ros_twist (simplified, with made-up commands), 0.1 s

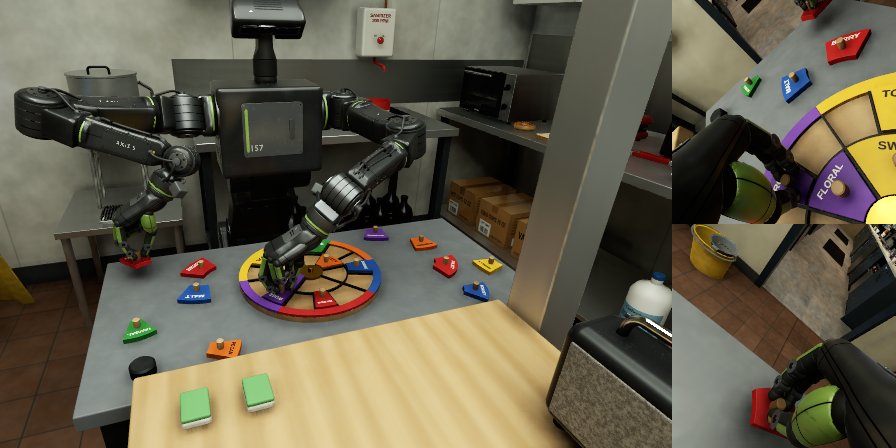R 326 -356 57, 0 -5 -100, 7 -100 5, 3, tips 15 37 124, 24 56 125, 6 54 126, -10 41 58, -22 40 52. L 515 -84 38, 0 -5 -100, 6 100 -5, 9, tips 15 -35 124, 24 -58 125, 6 -60 125, -10 -43 56, -22 -42 51. Base. Camera 1225 -246 522, -84 32 -43, 34 94 3

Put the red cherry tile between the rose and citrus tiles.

right_twist: {linear: {x: 0.104, y: 0.137, z: 0.065}, angular: {x: 0.00, y: -0.02, z: 0.99}}
right_gripper: {position: 0.000}
right_thumb: {thumb_x: 0.000, thumb_y: 0.000, thumb_z: 0.000}
right_index: {index_x: 0.001, index_y: -0.012, index_z: -0.004}
right_middle: {middle_x: 0.002, middle_y: -0.012, middle_z: -0.005}
right_ring: {ring_x: 0.000, ring_y: 0.000, ring_z: 0.000}
right_little: {little_x: 0.000, little_y: 0.000, little_z: 0.000}
left_twist: {linear: {x: -0.002, y: 0.000, z: 0.056}, angular: {x: 0.00, y: 0.00, z: 0.00}}
left_gripper: {position: 0.030}
left_thumb: {thumb_x: 0.000, thumb_y: 0.000, thumb_z: 0.000}
left_index: {index_x: -0.021, index_y: 0.007, index_z: -0.002}
left_middle: {middle_x: 0.000, middle_y: 0.000, middle_z: 0.000}
left_ring: {ring_x: 0.000, ring_y: 0.010, ring_z: 0.010}
left_little: {little_x: 0.000, little_y: 0.010, little_z: 0.000}
cmd_vel: {linear: {x: 0.000, y: 0.000}, angular: {z: 0.00}}
